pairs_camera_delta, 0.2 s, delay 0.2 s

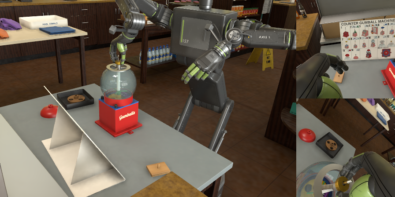R -137 -173 1244, -3 90 44, -65 -35 67, 30, tips 13 23 124, 25 68 125, 6 67 125, -10 43 56, -22 41 51. L 173 -90 1100, -44 63 64, 60 -32 73, 70, tips 15 -5 125, 24 -89 125, 6 -89 125, -10 -41 66, -21 -39 60. Base. Camera 722, 5 -90 -43

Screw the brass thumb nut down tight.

R: position x=+3 y=+0 z=+0 rotation rx=+0.9 ry=-46.5 rz=-22.7 grip=+1 thumb thumb_x=+1 thumb_y=+1 thumb_z=+0 index index_x=-1 index_y=+2 index_z=+0 middle middle_x=+0 middle_y=+1 middle_z=+0 ring ring_x=+0 ring_y=-1 ring_z=+4 little little_x=+1 little_y=-2 little_z=+5 | L: position x=+0 y=+0 z=+0 rotation rx=-0.1 ry=+0.0 rz=+0.0 grip=-1 thumb thumb_x=+0 thumb_y=+0 thumb_z=+0 index index_x=+0 index_y=+1 index_z=+0 middle middle_x=+0 middle_y=+0 middle_z=+0 ring ring_x=+0 ring_y=+0 ring_z=+0 little little_x=-1 little_y=+0 little_z=+0 | base forward=+0 left=+0 turn_left=+0.0
